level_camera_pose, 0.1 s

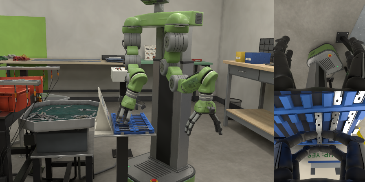R -75 411 1290, -35 94 -3, 11 1 -99, 6, tips 18 -11 131, 18 11 131, -18 6 130, -18 -6 130. L 315 400 1162, 0 100 0, -99 0 -10, 126, tips 18 74 147, 18 -74 147, -18 -74 147, -18 74 147. Base. Camera 514, 0 18 98, 100 -2 0
R481603573465594497511501401006t500500500i500500500m500500500r500500500 L579600541500600500401500490126t500500500i500500500m500500500r500500500 B500500500

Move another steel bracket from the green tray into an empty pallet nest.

R481604572466594496512500401000t500506496i500492496m500493496r500507496
